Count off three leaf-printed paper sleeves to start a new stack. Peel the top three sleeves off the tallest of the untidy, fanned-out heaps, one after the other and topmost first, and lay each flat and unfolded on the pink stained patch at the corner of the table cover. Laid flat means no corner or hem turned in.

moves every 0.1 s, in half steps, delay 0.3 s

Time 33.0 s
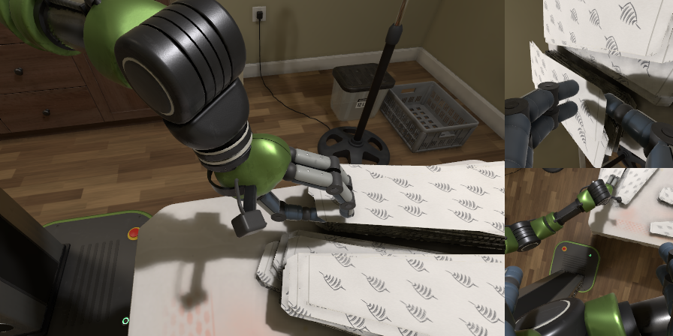C549 R432432277530592525547508412126t500425646i512574647m488574647e459447207 L522574299583556492444583505020t500519646i512482647m488482647e418525356

L494492502499500493500t500495500i500506500m500505500
L494490502499500493500t500495500i500506500m500506500
L494490502498500491500t500495500i500506500m500506500
L494490502500500490500t500495500i500506500m500506500
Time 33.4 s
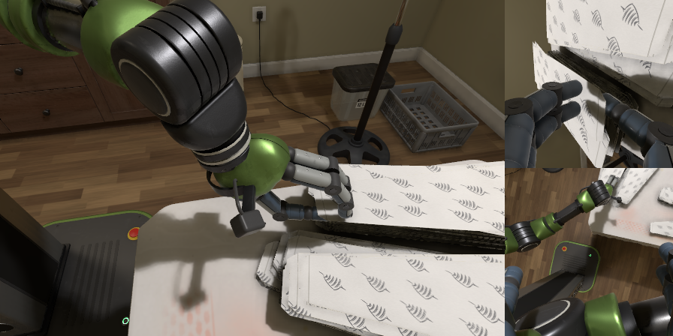C549 R432432277530592525547508412126t500425646i512574647m488574647e459447207 L522573299584554492446584505012t500516646i512486647m488486647e417525356

L496490501500500490500t500495500i500507500m500506500
L494490502500500490500t500495500i500507500m500506500
L494490502498500491500t500495500i500507499m500506500
L494490502498500491500t500494499m500506499
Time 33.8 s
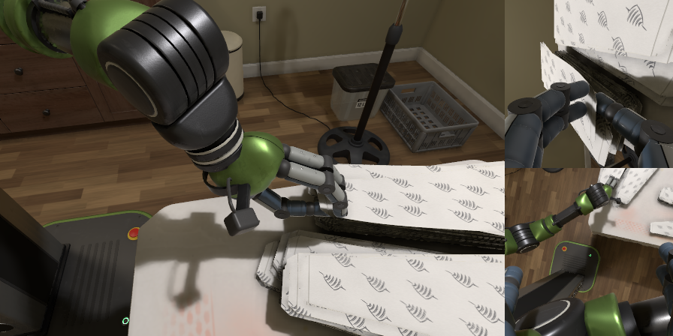C549 R432432277530592525547508412126t500425646i512574647m488574647e459447207 L521572299586550491451587505001t500510646i512493647m488492647e415527357

L496490501498500491500t500497499m500503499
L494488502500500490500t500495498i500506498m500505498
L491474502500500490500
L490458500500500490500
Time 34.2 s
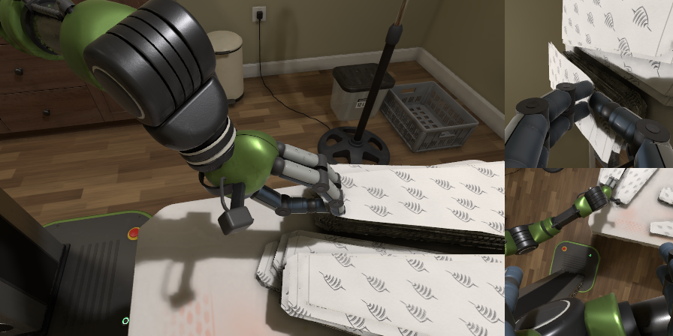C549 R432432277530592525547508412126t500425646i512574647m488574647e459448207 L521570299589545491455589504000t500508647i512496648m488496648e413528359

L486438501498500488500
L483422504499500486500
L474406506500506487500
L467394507498512488500
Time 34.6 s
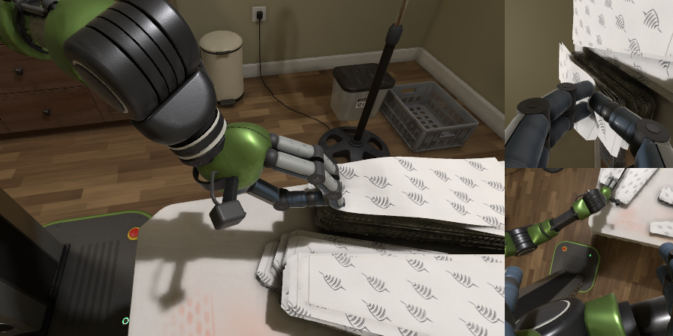C549 R432432277530592525547508412126t500425646i512574647m488574647e459448207 L520565299591540491460592504000t500508647i512496648m488496648e411529360

L459388507497516490500
L458390509498516491500
L464406506498514491500
L473430504499512493500
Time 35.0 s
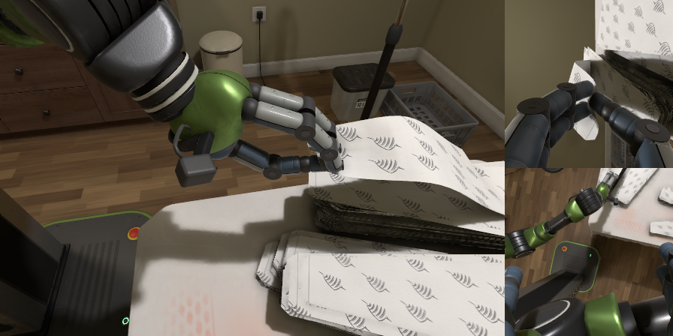C549 R432432277530592525547508412126t500425646i512574647m488574647e459448207 L516549299593534486467594505000t500508647i512496648m488496648e407531362

L483458504
L491480502
hold
hold
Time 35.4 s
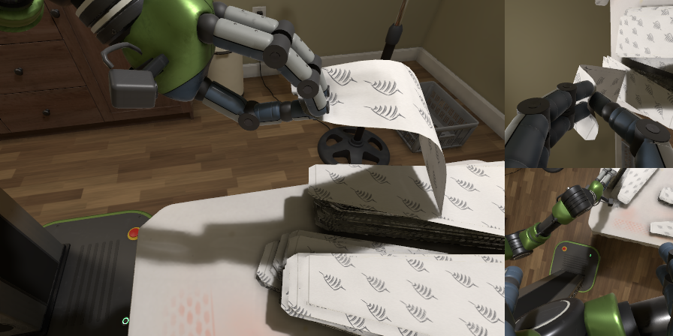C549 R432432277530592525547508412126t500425646i512574647m488574647e459448207 L510534300593529478471596506000t500508647i512496648m488496648e403533365

hold
hold
hold
hold
